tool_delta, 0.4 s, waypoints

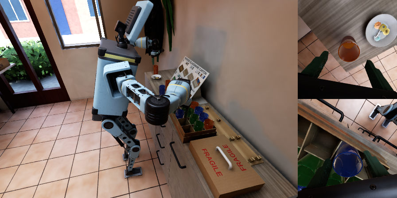R 180 597 716, 0 100 0, -83 0 56, 70. L 56 547 1553, 0 100 0, -56 0 -83, 82. Base. Camera 689, -2 56 83, 100 3 0

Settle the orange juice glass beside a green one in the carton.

R500500496 L500500500 B500500500
